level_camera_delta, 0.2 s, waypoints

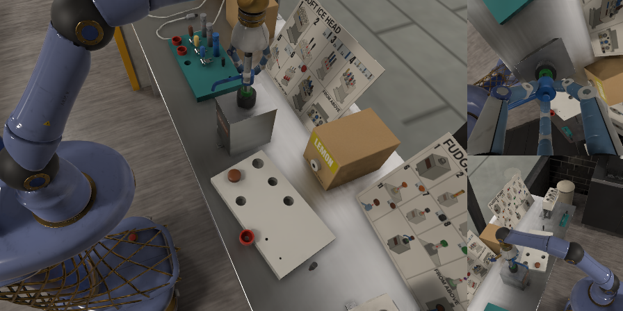R 45 562 612, 0 100 -1, 81 0 -59, 27, tips 0 -20 146, 19 12 146, -19 11 145. Camera 847, 1 84 54, 100 -1 0

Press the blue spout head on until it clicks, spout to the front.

R501510500500500500485t500524486i469482479m532483478
